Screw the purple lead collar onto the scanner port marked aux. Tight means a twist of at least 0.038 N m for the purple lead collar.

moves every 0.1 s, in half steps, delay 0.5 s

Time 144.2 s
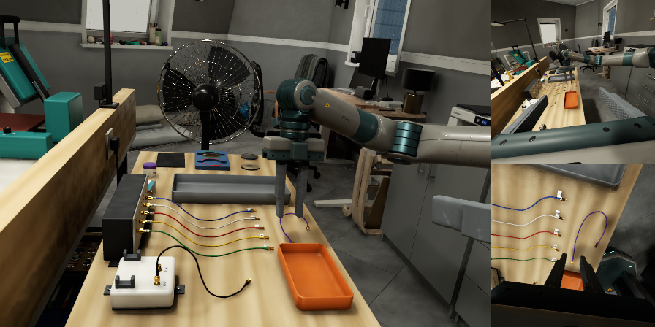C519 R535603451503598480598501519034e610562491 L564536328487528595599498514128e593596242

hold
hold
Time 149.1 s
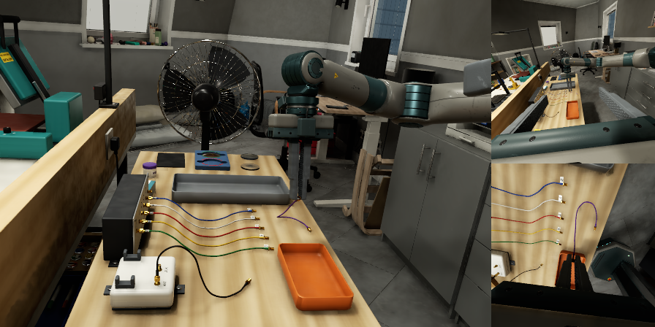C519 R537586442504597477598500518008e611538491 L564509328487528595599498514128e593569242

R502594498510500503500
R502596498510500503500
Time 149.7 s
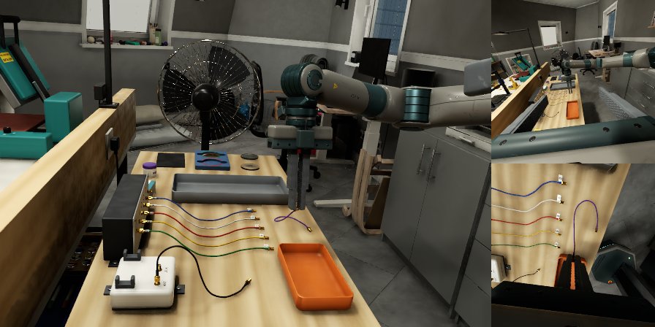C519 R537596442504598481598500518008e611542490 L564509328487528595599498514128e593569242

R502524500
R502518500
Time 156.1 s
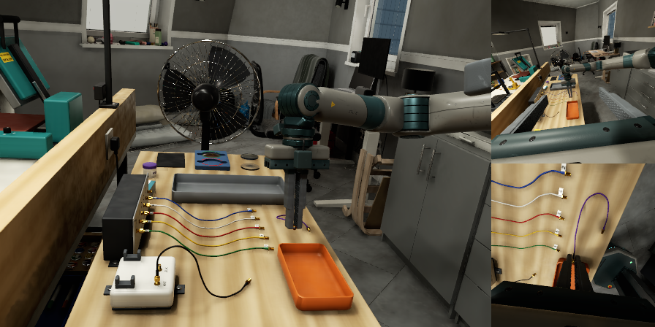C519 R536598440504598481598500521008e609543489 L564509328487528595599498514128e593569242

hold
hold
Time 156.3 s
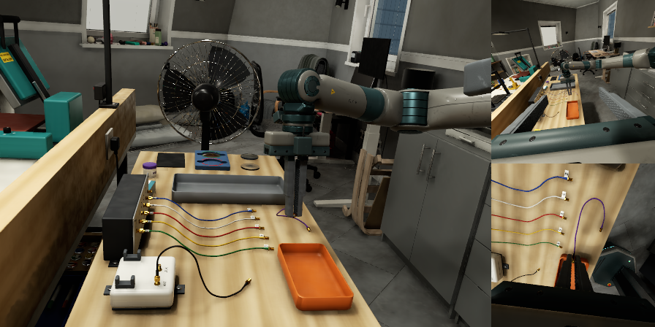C519 R535591440504598481598500521008e608540488 L564509328487528595599498514128e593569242

hold
R502498500
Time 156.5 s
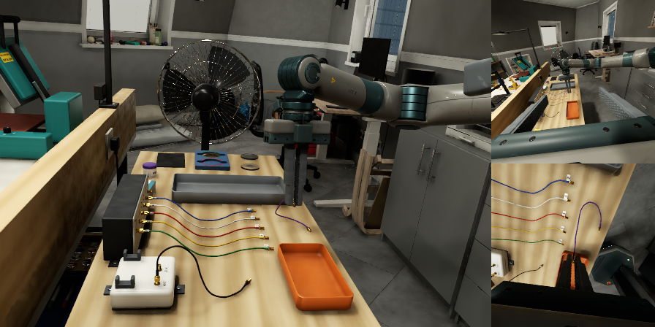C519 R535586440504598481598500521008e607538488 L564509328487528595599498514128e593569242

hold
hold
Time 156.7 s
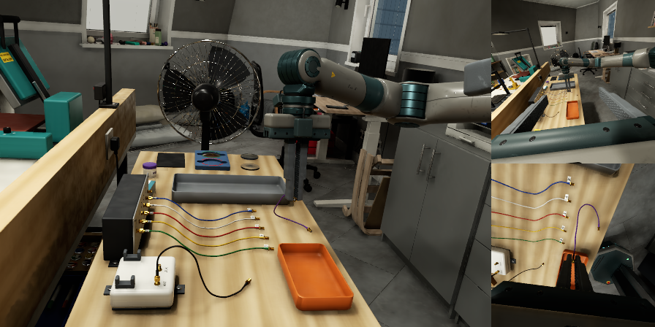C519 R535585440504598481598500521008e607538488 L564509328487528595599498514128e593569242

hold
hold
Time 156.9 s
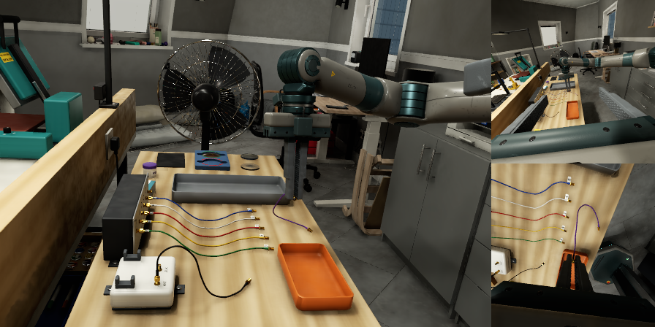C519 R535585440504598481598500521008e607538488 L564509328487528595599498514128e593569242

hold
hold
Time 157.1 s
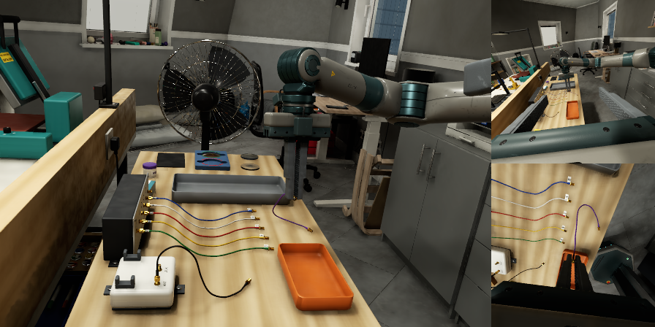C519 R535585440504598481598500522008e607538488 L564509328487528595599498514128e593569242

hold
hold
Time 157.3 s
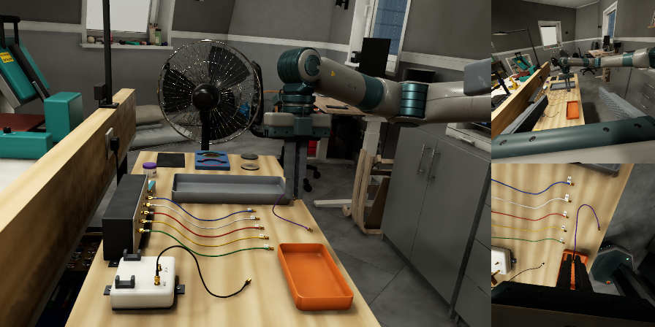C519 R535585440504598481598500522008e607538488 L564509328487528595599498514128e593569242

hold
hold
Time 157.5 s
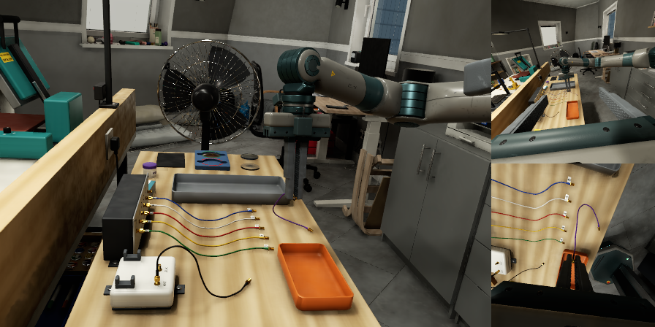C519 R535585440504598481598500521008e607538488 L564509328487528595599498514128e593569242

hold
hold
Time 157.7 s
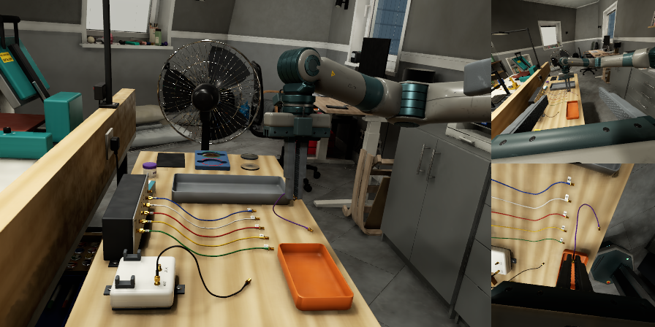C519 R535585440504598481598500521008e607538488 L564509328487528595599498514128e593569242

hold
hold
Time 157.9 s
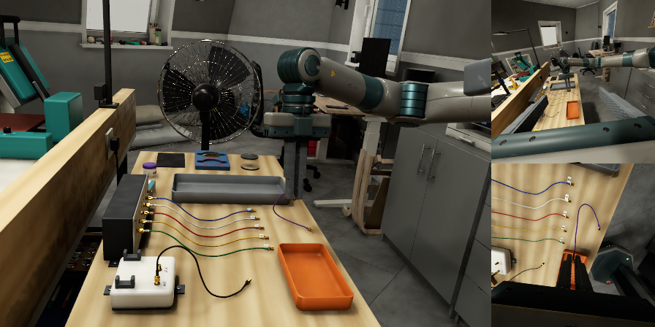C519 R535585440504598481598500521008e607538488 L564509328487528595599498514128e593569242

hold
hold
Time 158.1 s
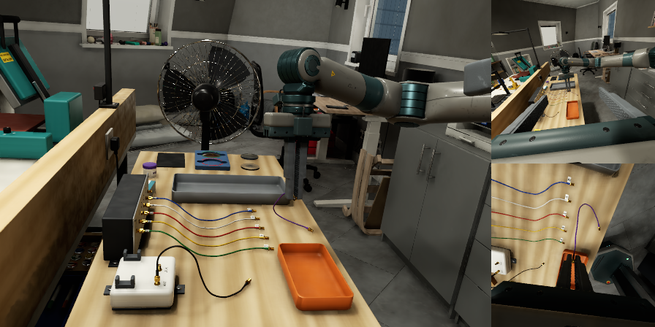C519 R535585440504598481598500521008e607538488 L564509328487528595599498514128e593569242

hold
hold
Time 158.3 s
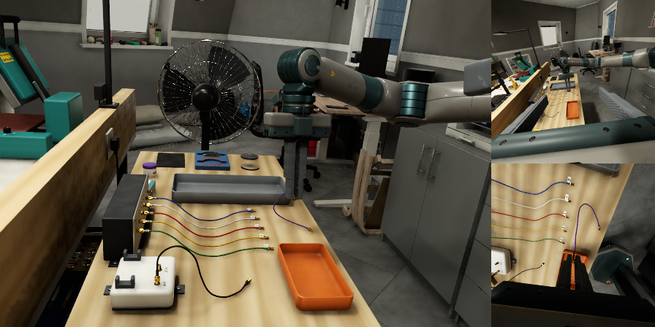C519 R535585440504598481598500521008e607538488 L564509328487528595599498514128e593569242

hold
hold
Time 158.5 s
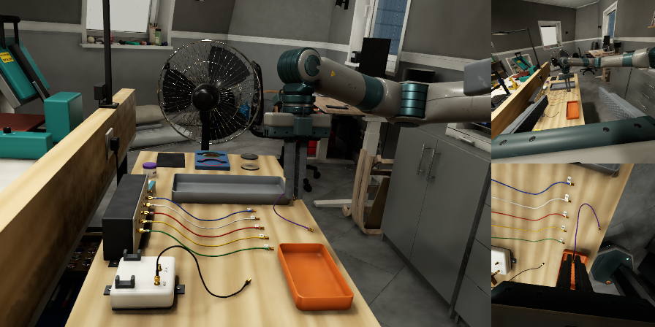C519 R535585440504598481598500521008e607538488 L564509328487528595599498514128e593569242

hold
hold
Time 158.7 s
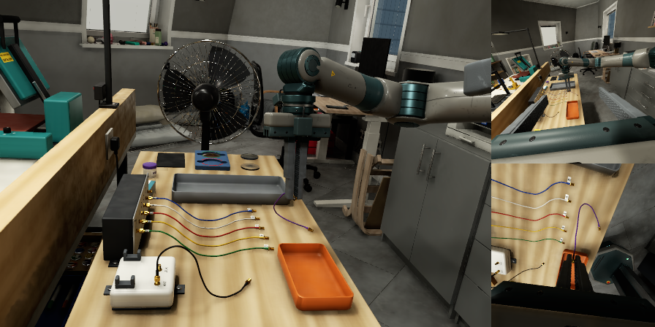C519 R535585440504598481598500521008e607538488 L564509328487528595599498514128e593569242

hold
hold
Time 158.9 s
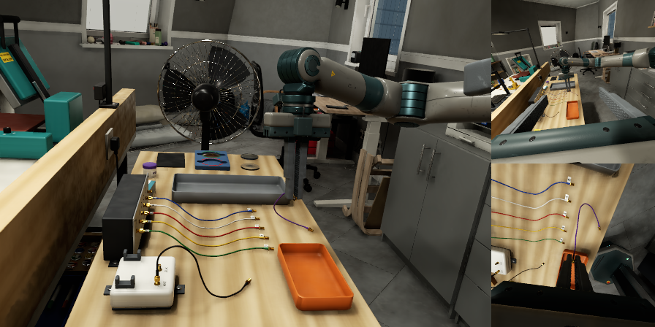C519 R535585440504598481598500521008e607538488 L564509328487528595599498514128e593569242

hold
hold
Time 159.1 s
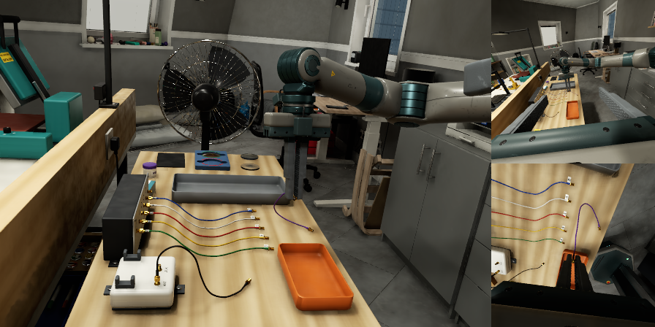C519 R535585440504598481598500521008e607538488 L564509328487528595599498514128e593569242

hold
R496482499497492508500
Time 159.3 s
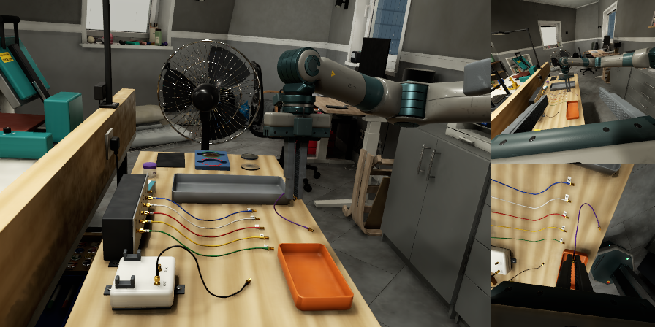C519 R535585440504598481598500521008e607538488 L564509328487528595599498514128e593569242

R488464498494484515500
R476440498488474525500
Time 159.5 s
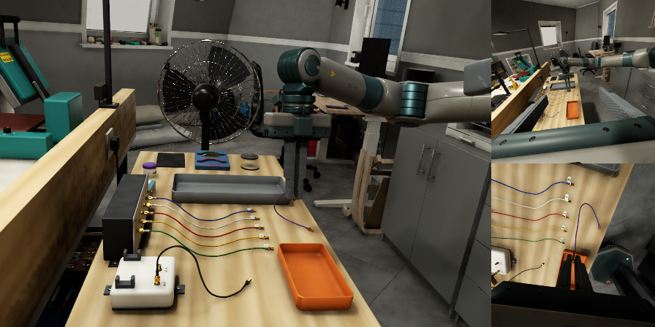C519 R535585440504598481598500521008e607538488 L564509328487528595599498514128e593569242

R470422498485466532500
R464410497482462538500
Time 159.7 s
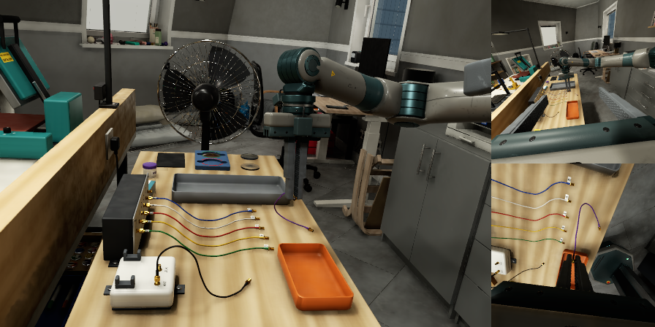C519 R535585440504598481598500521008e607538488 L564509328487528595599498514128e593569242

R462404496480460541500
R462404494480460541500
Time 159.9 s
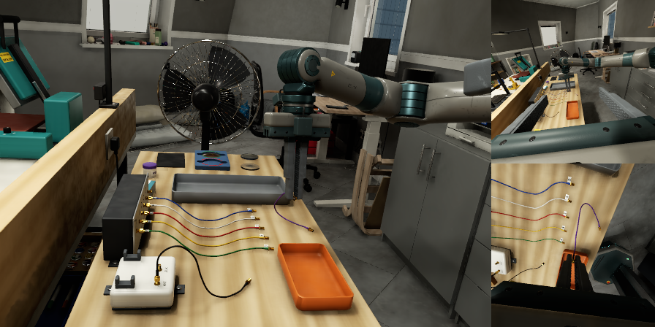C519 R534584440503598481597502523008e607537489 L564509328487528595599498514128e593569242

R462404496480458541500
R462406496482458542500
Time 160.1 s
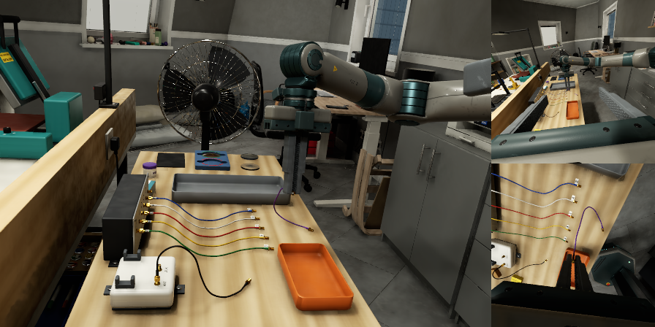C519 R532579440498597477595509531008e608536490 L564509328487528595599498514128e593569242

R458410496483458544500
R448422494485460544500
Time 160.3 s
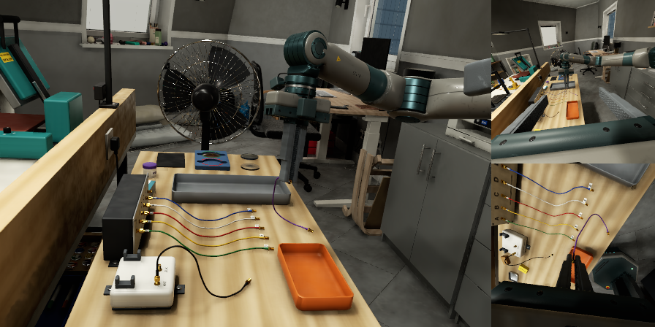C519 R529572439490596472589521540008e610534492 L564509328487528595599498514128e593569242

R434434492487462547500
R416452491491462547500
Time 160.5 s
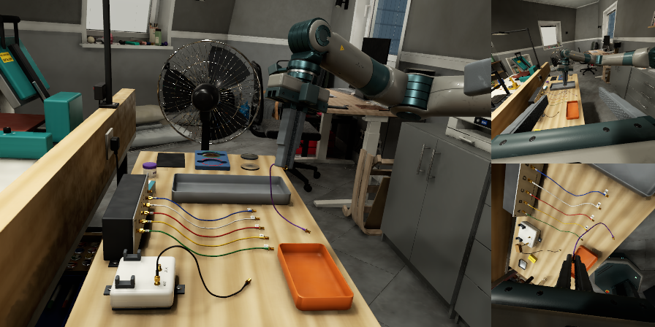C519 R526564439483592465581533548008e611533493 L564509328487528595599498514128e593569242

R404468490495464550500
R396478491498466552500
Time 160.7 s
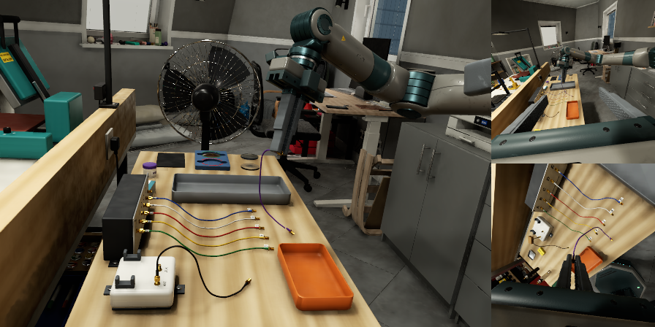C519 R522557439477588458570545556008e611532493 L564509328487528595599498514128e593569242

R394484490498466552500
R399488489500468553500
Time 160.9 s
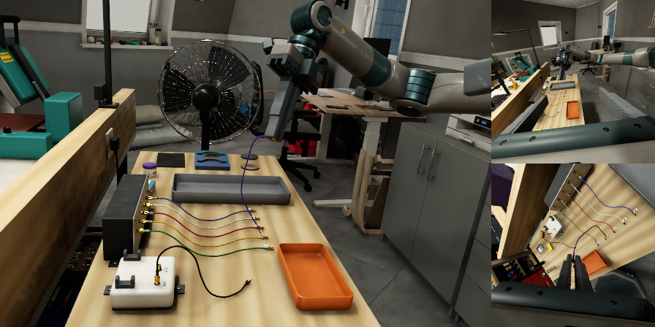C519 R518550439472583452557555561008e610531493 L564509328487528595599498514128e593569242

R405498484500468553500
R419518474502470555500
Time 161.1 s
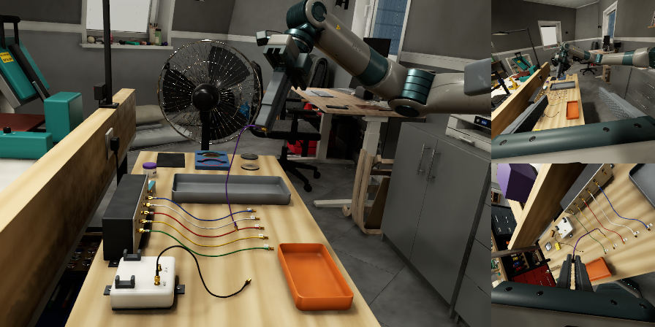C519 R511547438467578446543563565008e607532490 L564509328487528595599498514128e593569242

R437538464504472555500
R455560453506474557500
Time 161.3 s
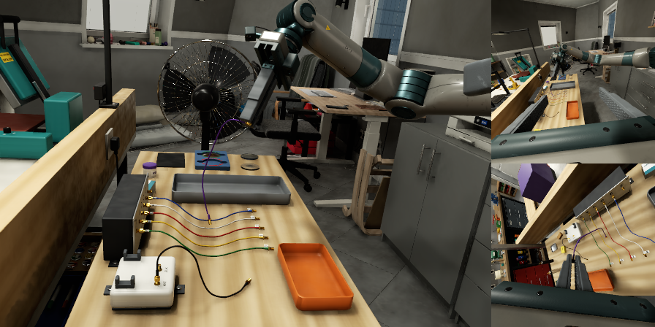C519 R502545438462572442527569568008e604533487 L564509328487528595599498514128e593569242

R470576445506476557500
R479584440508478558500
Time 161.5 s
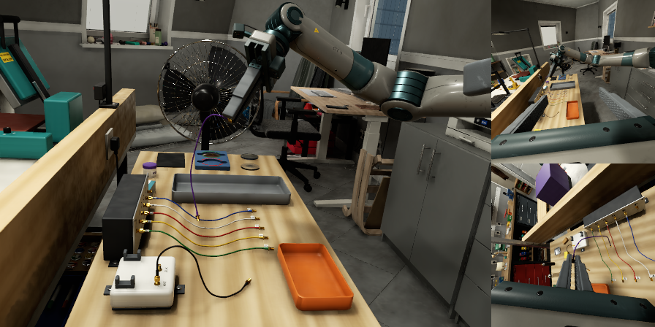C519 R494544437458566438510571569008e600533482 L564509328487528595599498514128e593569242

R481588438508478558500
R483588437508478558500
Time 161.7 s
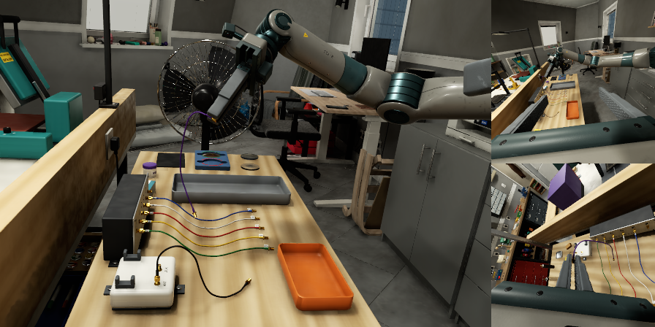C519 R487546435454560434493571570008e598537479 L564509328487528595599498514128e593569242

R485590437508480558500
R487590437509482558500
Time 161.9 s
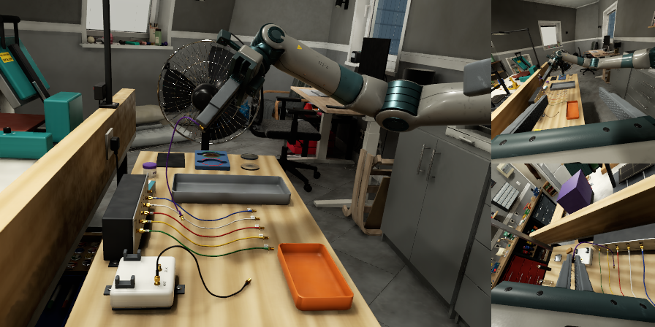C519 R483551431451554432477568570008e598543477 L564509328487528595599498514128e593569242

R491590436511486558500
R493590436511488560500
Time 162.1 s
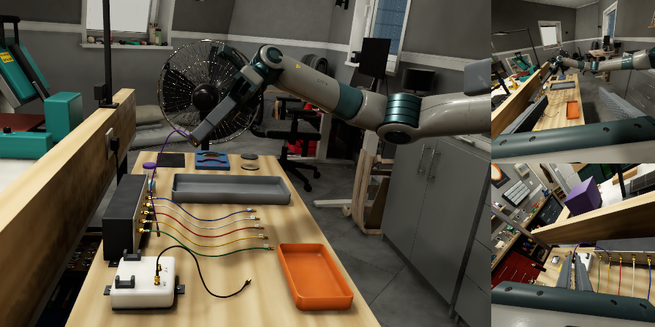C519 R481558426447547430462561569008e600551475 L564509328487528595599498514128e593569242

R495590437511490560500
R495586439512490556500
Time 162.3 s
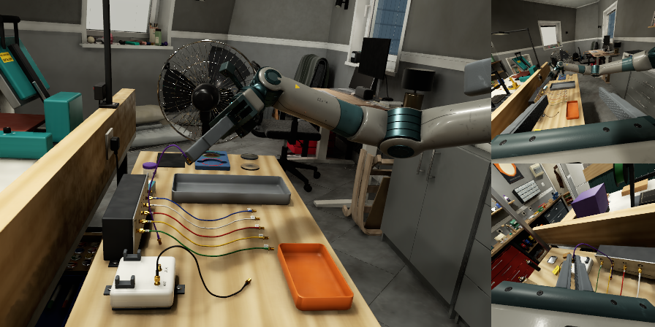C519 R480565421445540427448552568008e601558471 L564509328487528595599498514128e593569242

R494580443511492548500
R490566448509494538500
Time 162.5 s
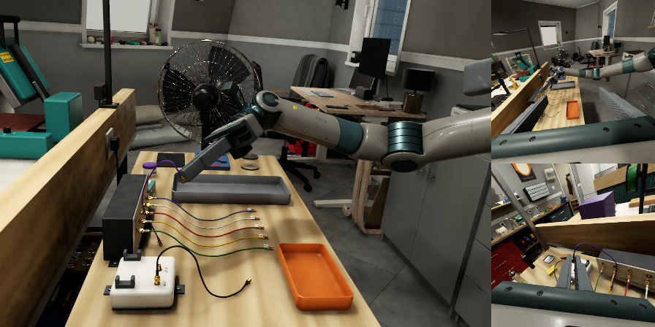C519 R478573416443533425437541566008e602565467 L564509328487528595599498514128e593569242

R488552456506496525500
R487534466504498515500
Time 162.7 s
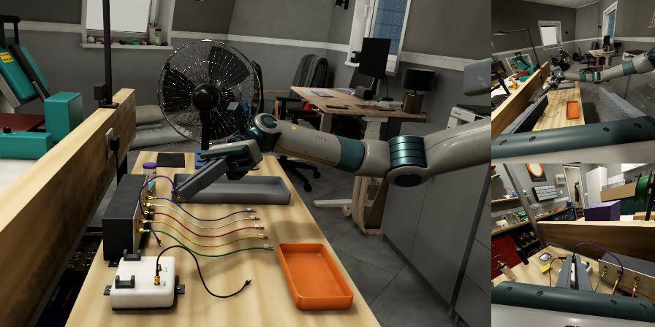C519 R478580411440526424429528565008e603573461 L564509328487528595599498514128e593569242

R487520476
hold
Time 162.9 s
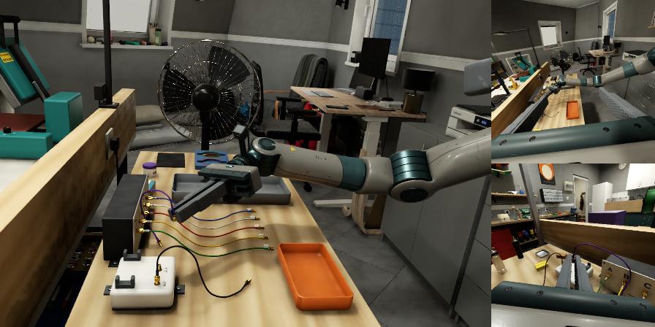C519 R477587406439518423424514563008e603578455 L564509328487528595599498514128e593569242

hold
hold
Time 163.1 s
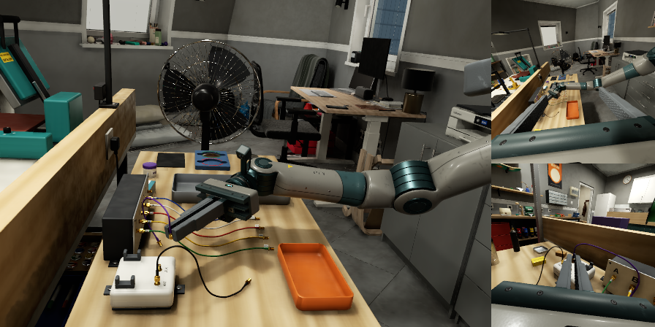C519 R476593402439514422422505562008e602580449 L564509328487528595599498514128e593569242

hold
hold
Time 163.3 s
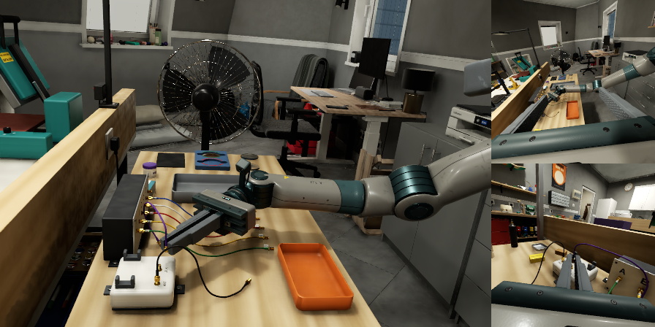C519 R475596399439512422421501562008e601580446 L564509328487528595599498514128e593569242

hold
hold
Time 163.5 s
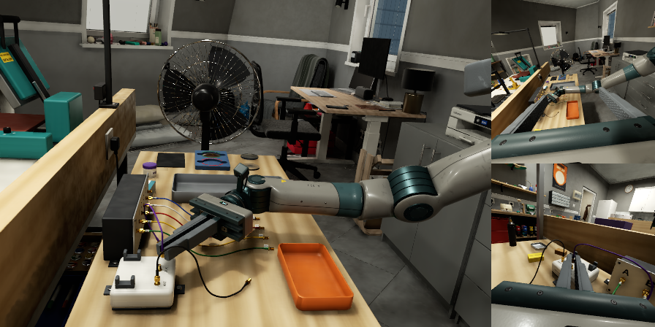C519 R474597398439512422421500562008e600579445 L564509328487528595599498514128e593569242

hold
hold
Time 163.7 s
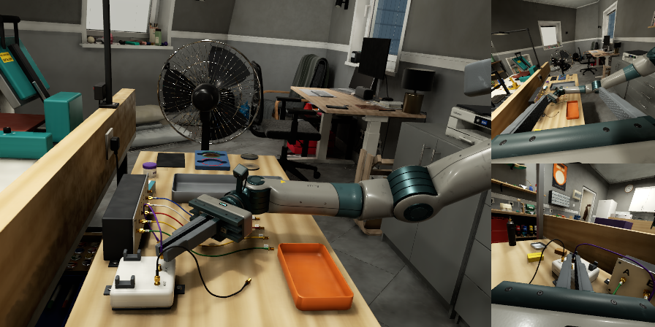C519 R474597398439512422421500562008e600579445 L564509328487528595599498514128e593569242

hold
R504502501
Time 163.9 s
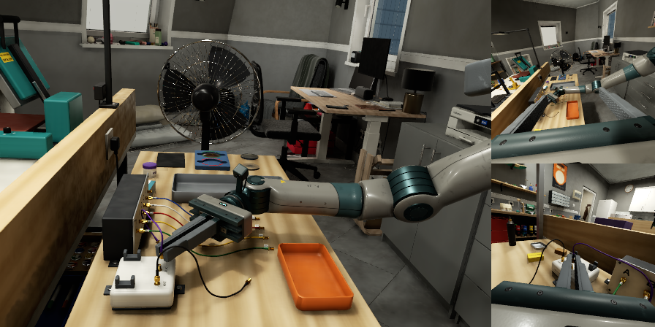C519 R474597398439512422421500562008e600579445 L564509328487528595599498514128e593569242

R504506501
R502510498
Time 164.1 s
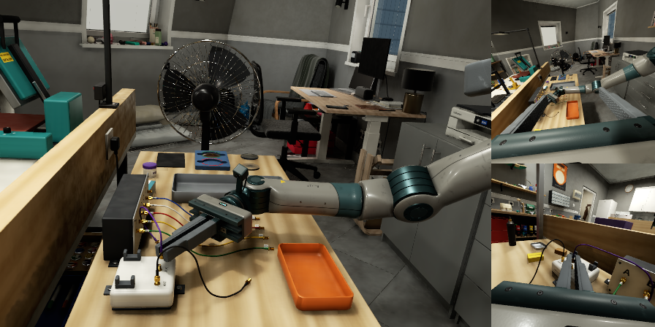C519 R474597398439512422421500562008e600579445 L564509328487528595599498514128e593569242

R497510493
R495508491
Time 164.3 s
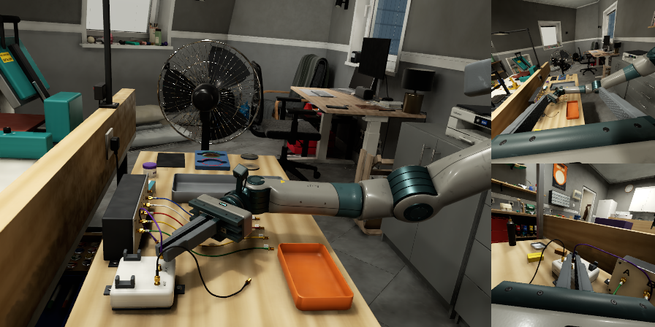C519 R474597398439512422421500562008e600579445 L564509328487528595599498514128e593569242

R495504493
R499504496
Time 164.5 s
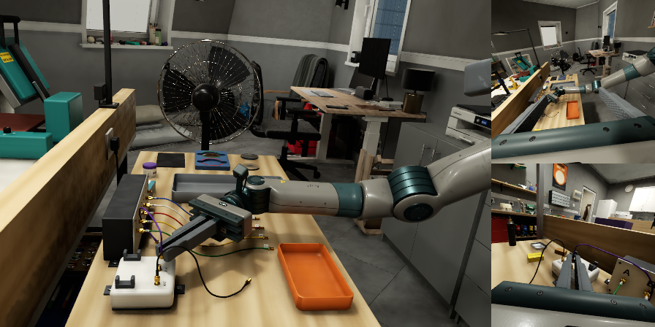C519 R474597398439512422421500562008e600579445 L564509328487528595599498514128e593569242

R500502498
R502504498
